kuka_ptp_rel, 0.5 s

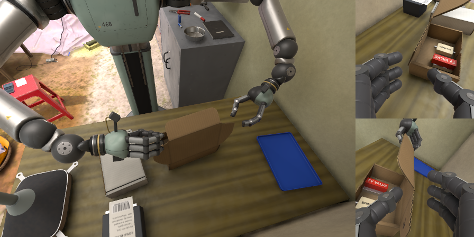R joints 73 41 -89 91 -15 35 120, 579 42 228, 0 98 -21, 83 11 54, 35, tips 0 -27 145, 23 27 146, 0 26 146, -23 25 146. L joints 89 85 -109 95 -25 44 144, 539 372 173, 38 -79 -49, -90 -44 0, 36, tips 0 28 145, 23 -26 147, 0 -26 146, -23 -26 147. Torso joints 738. Base. Camera 814 38 674, -54 16 -82, 25 97 2

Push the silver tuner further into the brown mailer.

R: PTP_REL {A1 2.60, A2 -3.29, A3 3.85, A4 -5.87, A5 -12.00, A6 1.81, A7 26.97}
R: GRIP(36.0)
R: SET_index({index_x 0.0, index_y -0.9, index_z 0.2})
L: PTP_REL {A1 -0.03, A2 0.04, A3 -0.02, A4 0.10, A5 0.05, A6 -0.08, A7 -0.03}
L: GRIP(35.4)
